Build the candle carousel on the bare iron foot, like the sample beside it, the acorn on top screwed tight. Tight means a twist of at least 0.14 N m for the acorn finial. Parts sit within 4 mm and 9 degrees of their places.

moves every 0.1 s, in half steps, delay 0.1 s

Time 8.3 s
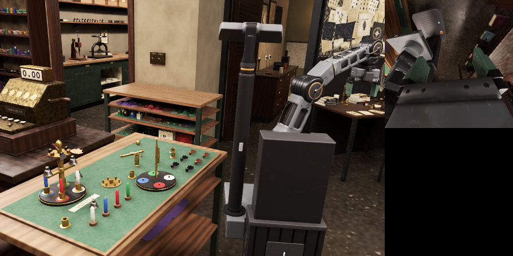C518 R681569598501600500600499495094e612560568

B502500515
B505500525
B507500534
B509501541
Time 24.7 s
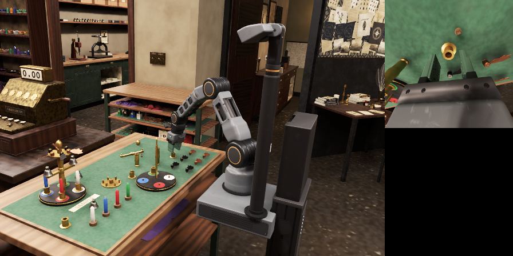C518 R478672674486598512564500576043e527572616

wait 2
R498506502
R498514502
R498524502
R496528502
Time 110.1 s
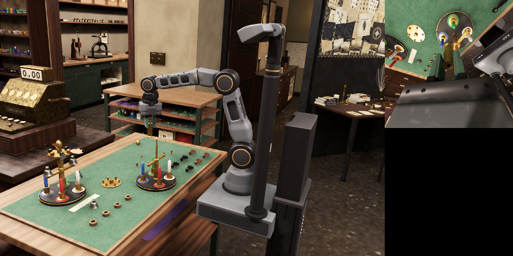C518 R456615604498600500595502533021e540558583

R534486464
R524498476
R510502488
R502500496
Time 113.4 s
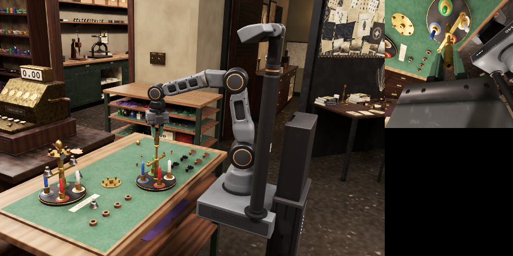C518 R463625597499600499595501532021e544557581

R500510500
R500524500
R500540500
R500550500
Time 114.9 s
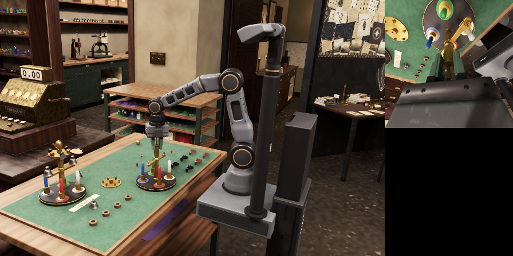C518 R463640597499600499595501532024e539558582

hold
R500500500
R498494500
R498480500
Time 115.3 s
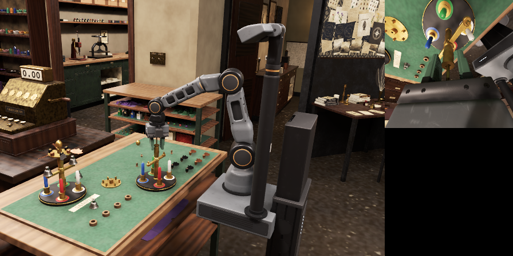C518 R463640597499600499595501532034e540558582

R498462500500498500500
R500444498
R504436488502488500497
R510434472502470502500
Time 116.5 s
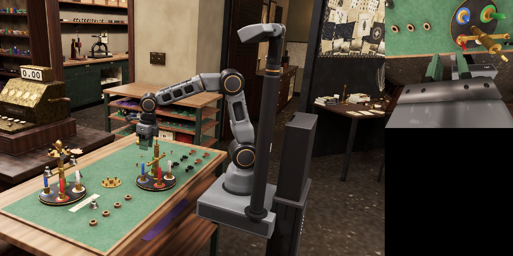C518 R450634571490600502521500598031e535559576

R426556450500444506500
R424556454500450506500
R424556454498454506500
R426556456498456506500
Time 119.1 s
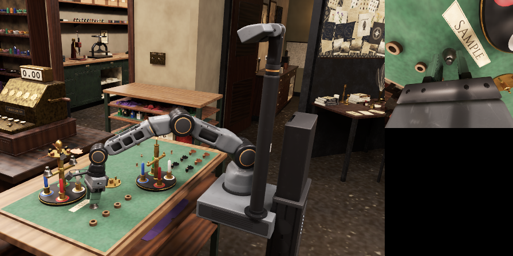C518 R405676538485598490443499582031e490598561

hold
hold
hold
R500500500
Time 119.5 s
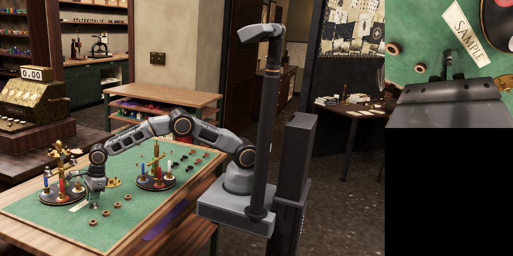C518 R405676538485598490443499582013e490598561

hold
hold
R500490500
R502478502
R516462512500496500500
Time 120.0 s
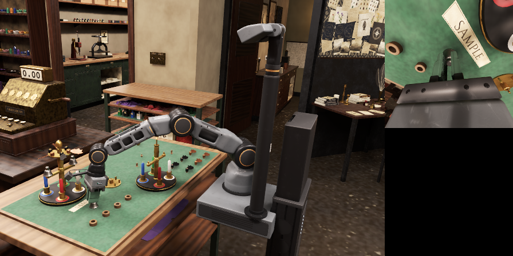C518 R405674538485598490443499582013e491597561

R532450524500492500500
R546436538500490500500
R556428546500486500500
R564426550500482500500
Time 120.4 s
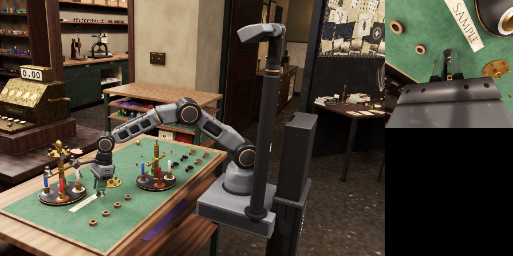C518 R415661545485598489437499577013e500583566

R568428552502482500500
R568432556502480500500
R568436558502478498500
R570440562502476498500
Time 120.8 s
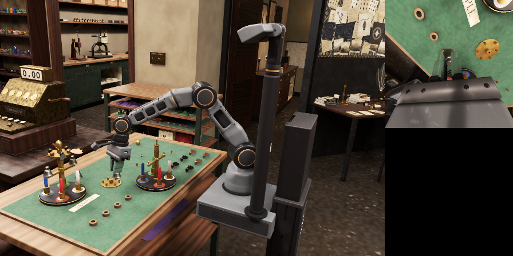C518 R429647557486598488426498567013e515568573

R572448564500474500500
R576462568500472500500
R574478572502474500500
R564500566502478500500
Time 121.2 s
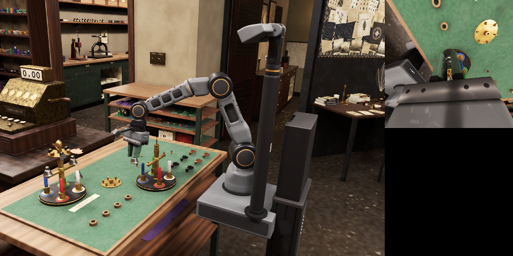C518 R446638571488598486414496551013e531560578

R552516556500484498500
R536520540500492498500
R522516526
R510510514
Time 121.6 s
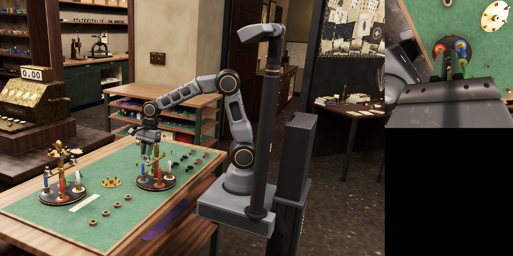C518 R454642580489598485411497545013e536559580

hold
R500500500
hold
hold
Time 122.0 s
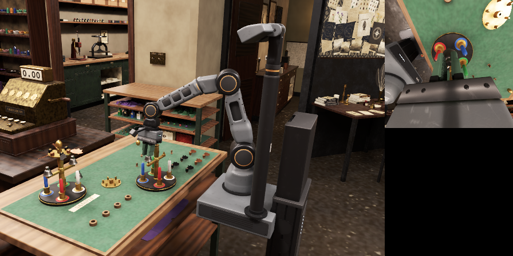C518 R454642581489598485411497545013e536559580

hold
R500500502
R500502502498500498500
R500504502496502498500
R500504502
R500506500
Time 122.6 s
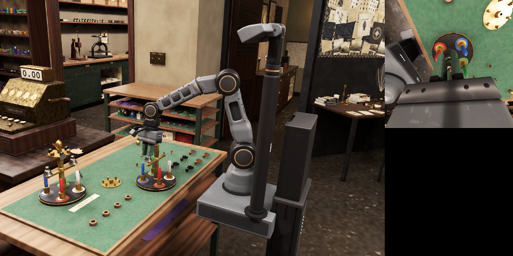C518 R454643581490598484411498545013e536559581

R500508500
R500510500
R502510500500498500500
R502510500500496500500
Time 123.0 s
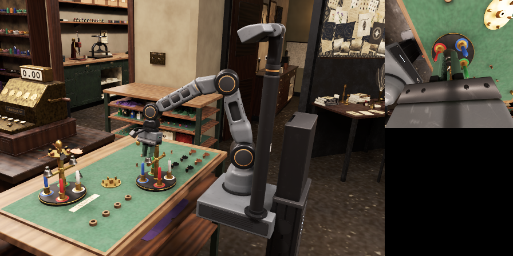C518 R454645581490598484411498545013e535559581

R500508500
R500504500500500498511
hold
hold
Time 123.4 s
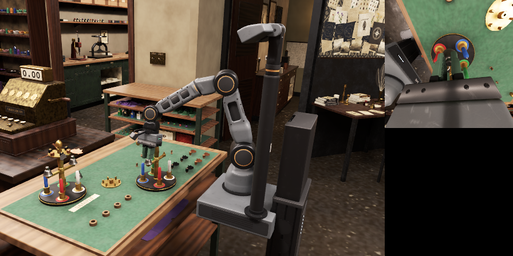C518 R455646581491598483410499544013e534559581

hold
hold
hold
hold
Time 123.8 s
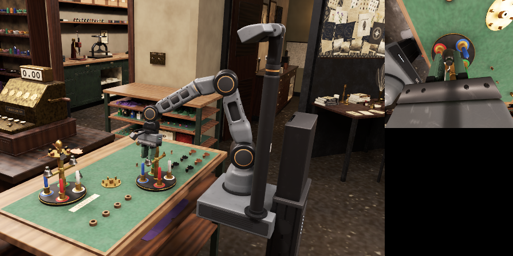C518 R455646581491598483410499544024e534559581

hold
R500488502
R500474504500498500500
R496466508502496500500
R486466514508488498508
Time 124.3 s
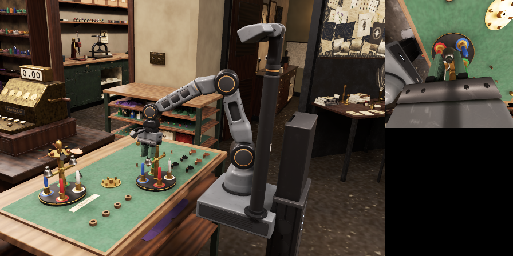C518 R455642582491598484410499543024e536559581

R460474526518468494500
R430488536530450490500
R410506539536442492500
R404518535538440498500
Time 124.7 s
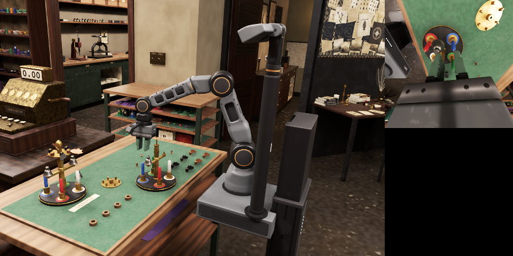C518 R444638588499600499401499517030e522564581

R402526533538440502500
R400534529536442506500
R400540525534444510500
R400542523532446512500
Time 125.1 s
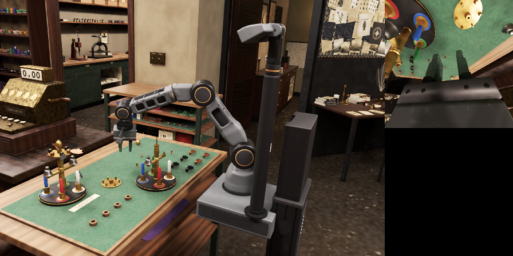C518 R423644595492597524404499473032e506575579

R400544521528448516500
R400546517526450518500
R400548513524450520500
R402550509522452520500
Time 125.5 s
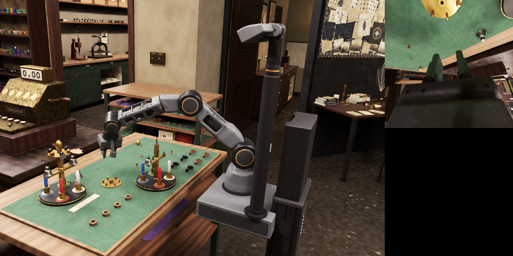C518 R401653599471588537421499439032e495587579

R404552507520454522500
R406552505516456524500
R418546503512462522500
R434540502508470518500
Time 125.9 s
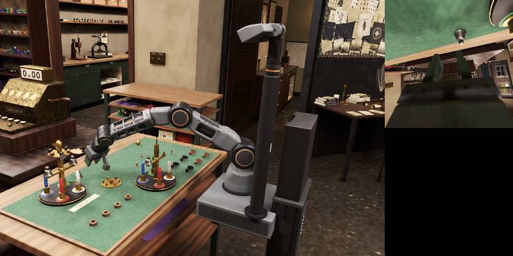C518 R381664601446577535445500416032e487601580

R452528500506478512500
R468520500504486508500
R484510498
R496502500500498504500
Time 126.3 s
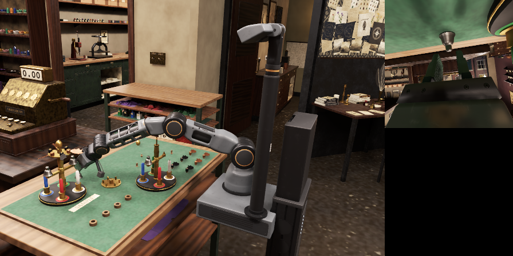C518 R371670601436571530457500410032e484609581

hold
hold
R498504500
R494508500
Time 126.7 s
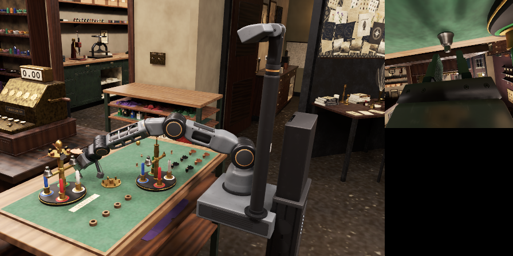C518 R371670601435570530458500409032e484609581

R490512504
R488512506
R490514506
R490510504500500500469
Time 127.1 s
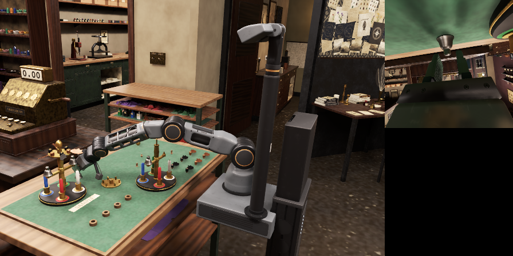C518 R369672602435570530458500409032e482614582

R494506502
R496504502
hold
hold
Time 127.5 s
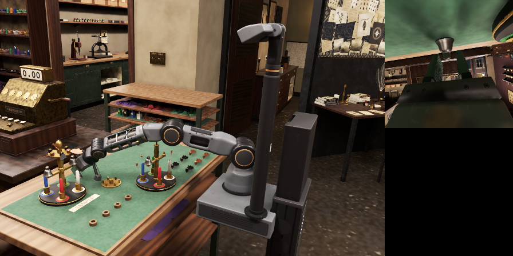C518 R368674602435570530458500409024e481616582

hold
hold
hold
hold
R500490498
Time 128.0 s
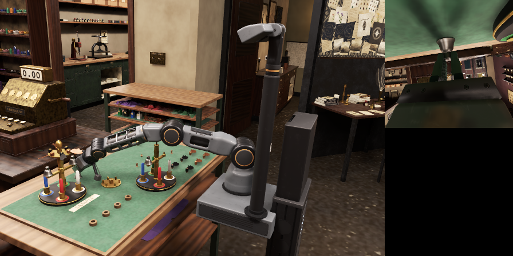C518 R368674602435570530458500409013e482616582

R502480498500502500500
R516470500500514500500
R536468504500530500500
R564460508500550500500
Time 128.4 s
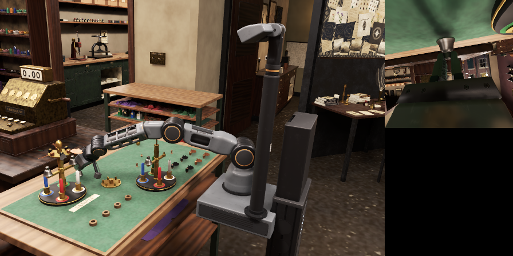C518 R371668602439570537448499415013e483610581

R586454511500568500500
R598448513500578500500
R602450513500582498500
R604454511500584498500
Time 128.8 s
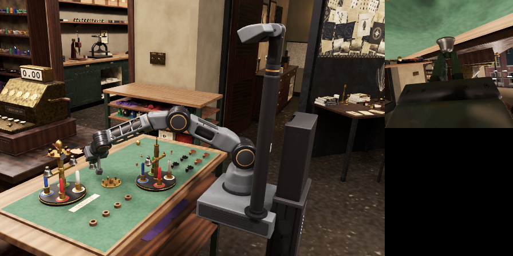C518 R391658605466570562411499454013e489597576

R604458511500584498500
R604462509500584498500
R602462509500584498500
R602464507500584498500
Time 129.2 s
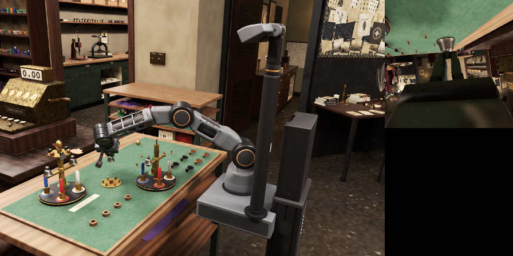C518 R414650607509571570401499514013e491593575

R600468507500582498500
R598472505498584498500
R596474505498584498500
R594476505498582498500
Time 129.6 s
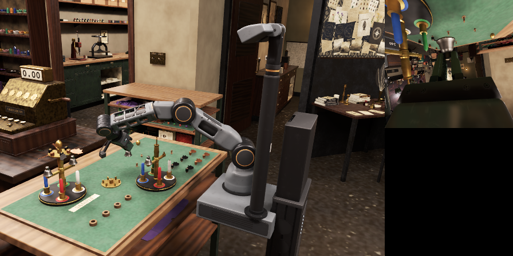C518 R435644608548571552427499568013e493589580

R590478503498582498500
R588482503498584498500
R584486505500584500500
R582488507500584500500
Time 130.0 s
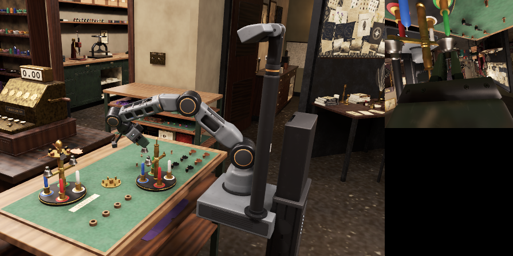C518 R454640609568571515480500598013e500582588

R576492508498582500500
R564498508498572500500
R554502508498560500500
R540504506498542500500
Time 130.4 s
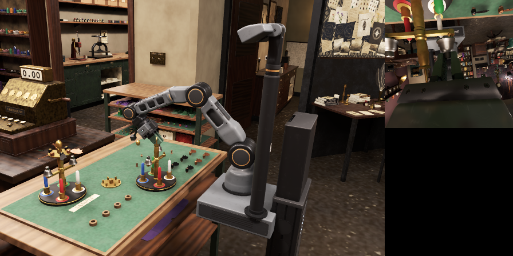C518 R468639611566572477532501595013e510574595

R526502506498526500500
R512502504500512500500
hold
hold
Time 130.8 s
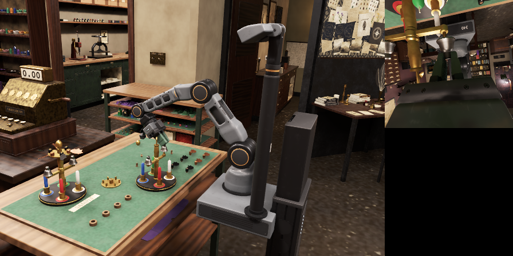C518 R472640611563572469544501590013e513572597

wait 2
R500502498500504500500
R500504498
R500506500
R500508500
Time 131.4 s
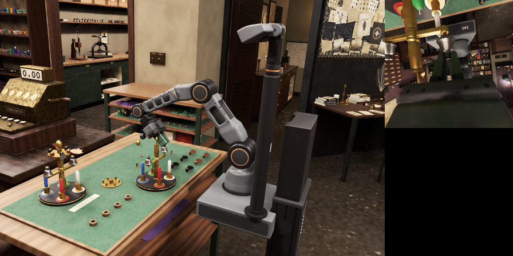C518 R472640611562572468545501589013e513573597

R500510500
R500510500
R500510500500498500500
R498510502500496500500
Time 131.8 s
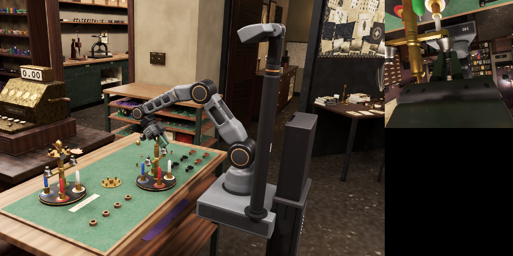C518 R472643611562571468545501589013e512573597

R498506502
R500504500500500500511
hold
R500500500
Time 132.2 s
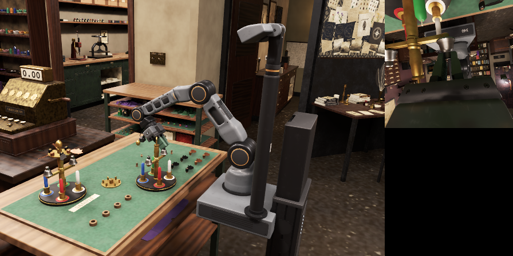C518 R472644611563571469544501590013e511574597

hold
hold
hold
R492492504
R482484508
